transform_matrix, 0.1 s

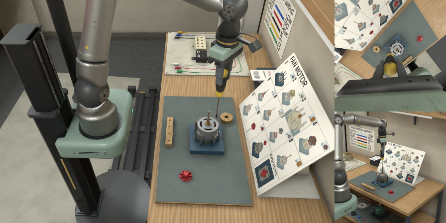R 472 -23 280, 1 -2 -100, -63 -78 1, 31. Base. Camera 342 -717 802, -5 72 -69, 100 5 -2
matrix: 0.775 -0.632 0.014 0.472 -0.632 -0.775 -0.021 -0.023 0.024 0.008 -1.000 0.280; gripper: 0.031
base: 0.000 0.000 0.000

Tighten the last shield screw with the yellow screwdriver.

matrix: 0.775 -0.632 0.006 0.472 -0.632 -0.775 -0.025 -0.023 0.020 0.016 -1.000 0.275; gripper: 0.022
